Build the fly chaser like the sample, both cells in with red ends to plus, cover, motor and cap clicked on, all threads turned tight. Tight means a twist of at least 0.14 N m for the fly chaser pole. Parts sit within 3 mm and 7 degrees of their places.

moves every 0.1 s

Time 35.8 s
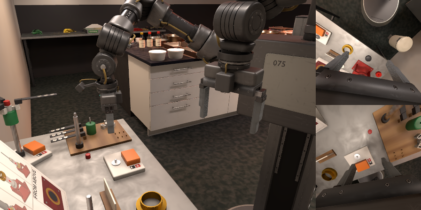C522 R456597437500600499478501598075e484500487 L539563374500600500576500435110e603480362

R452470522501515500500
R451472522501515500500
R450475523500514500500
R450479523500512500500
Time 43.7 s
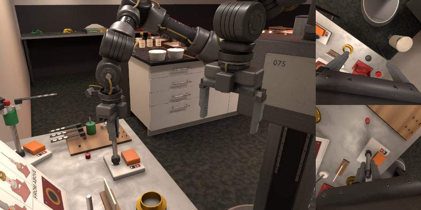C522 R464602422500600500537500593015e480506477 L539563374500600500576500435110e603480362

R500500500500559500500
R500500500500559500500e496509503
R500500500500559500500
R500500500500559500500
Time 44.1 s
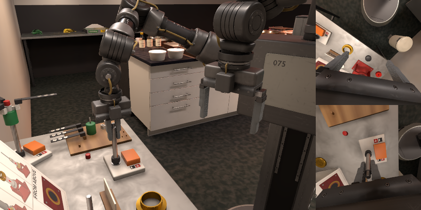C522 R464602422500600500594500535015e478509478 L539563374500600500576500435110e603480362

R500500500500559500500
R500500501500558500500
R500500501500559500500e500500499
R500500501500559500500
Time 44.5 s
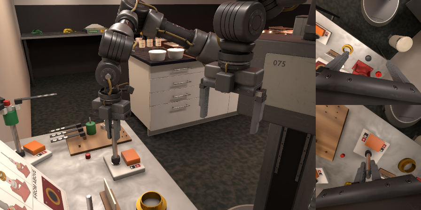C522 R464602422500600500588500453015e478510479 L539563374500600500576500435110e603480362

R500500501500558500500
R500500501500555500500
R500500501500536500500
hold
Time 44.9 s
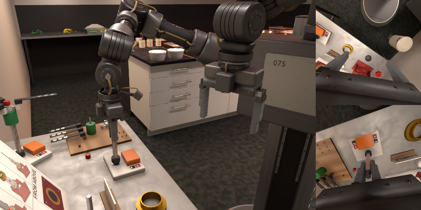C522 R464602422500600500536500407015e477511479 L539563374500600500576500435110e603480362

hold
R500500500500500500500
hold
R500500500500500500511
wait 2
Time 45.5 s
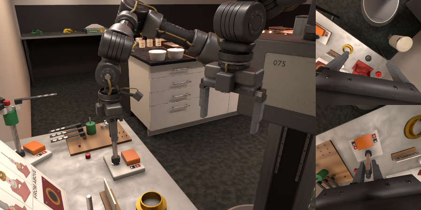C522 R464602423500600500534500406021e477511479 L539563374500600500576500435110e603480362

hold
R501500500500496500500
R501500500500476500500
R501499500500455500500e502496499
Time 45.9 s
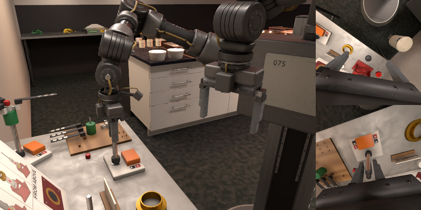C522 R464602423500600500546500411026e477511479 L539563374500600500576500435110e603480362

R501499500500443500500
R501499500500440500500
R500500500500440500500e502495498
R500500500500440500500
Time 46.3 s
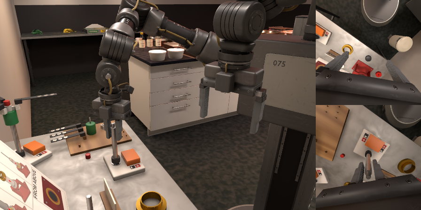C522 R464602423500600500596500474026e478508478 L539563374500600500576500435110e603480362

R500500500500440500500
R500499500500441500500
R501500500500440500500
R501500500500440500500e503494497
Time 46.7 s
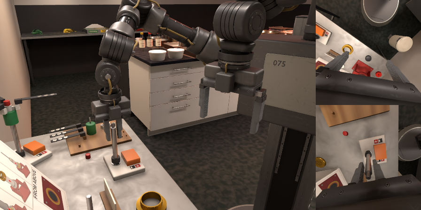C522 R464602423500600500584500555026e480505477 L539563374500600500576500435110e603480362

R500500500500439500500
R500500500500440500500
R500499500500440500500
R501499500499441500500
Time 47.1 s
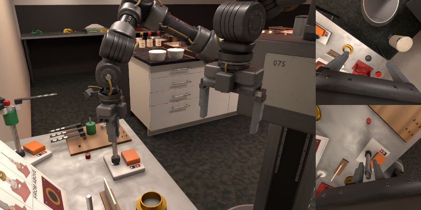C522 R464602423501600500513500599026e482502475 L539563374500600500576500435110e603480362

R500499500499440500500e504494498
R500500500500440500500e502497498
R500500500500441500500e499501500
R500500500500441500500
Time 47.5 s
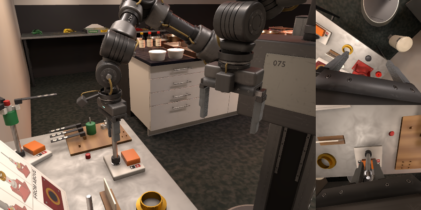C522 R464602423501600500442500582026e483500474 L539563374500600500576500435110e603480362

R500500500500440500500e501499499
R500499500500439500500e500501501
R500500500500440500500
R500500500500441500500e499501501
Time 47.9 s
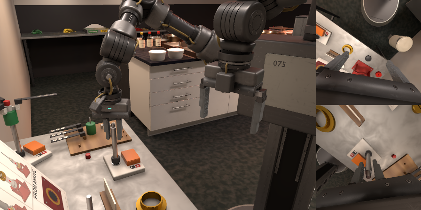C522 R464602423500600501400500509026e483500474 L539563374500600500576500435110e603481362

R500500500500441500500
R500500500500440500500e500500501
R500499500500439500500e499502502
R501499500500444499500
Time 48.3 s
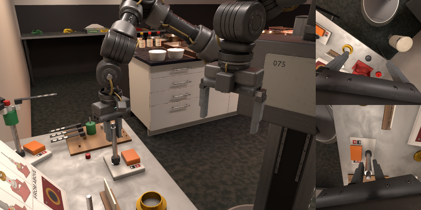C522 R464602423499600501435500424026e483500474 L539563374500600500576500435110e603481362

R500500500500464499500
R500500500500486500500
hold
hold
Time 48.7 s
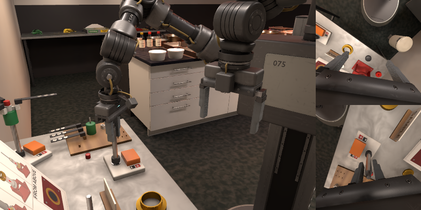C522 R464602423500600500462500407026e483500474 L539563374500600500576500435110e603481362

R500500500500500500474
hold
hold
hold
hold
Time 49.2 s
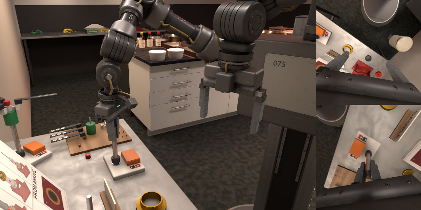C522 R464602423500600500462500407015e483500473 L539563374500600500576500435110e603481362

hold
R501500500500504500500
R500500500500524500500
R500500500500545500500
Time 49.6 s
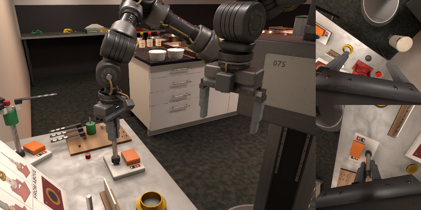C522 R464602423500600500443500418015e483500474 L539563374500600500576500435110e603481362

R500500500500557500500e494510505
R500500500500560500500
R500500500500560500500
R500500500500560500500
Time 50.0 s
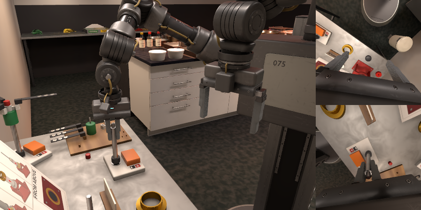C522 R464602423500600500401500488015e481504476 L539563374500600500576500435110e603480362

R500500500500559500500e495509505
R500500500500560500500
R500500500500560500500
R500500500500560500500e497507504
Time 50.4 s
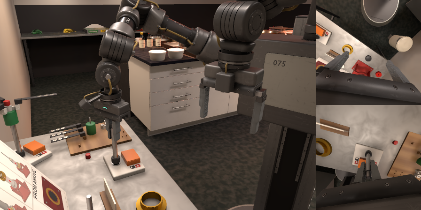C522 R464602423500600500425500567015e479507477 L539563374500600500576500435110e603480362

R500500500500560500500
R500500500500560500500e496509504
R500500500500560500500
R500500501500560500500
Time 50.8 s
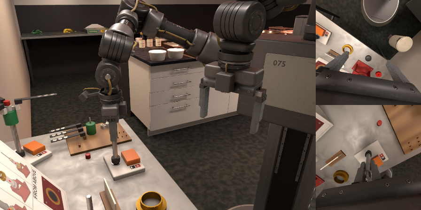C522 R464602423500600500501500600015e478510479 L539563374500600500576500435110e603480362

R500500501500560500500e501499500
R500500501500561500500
R500500501500560500500
R500500501500560500500e500499500
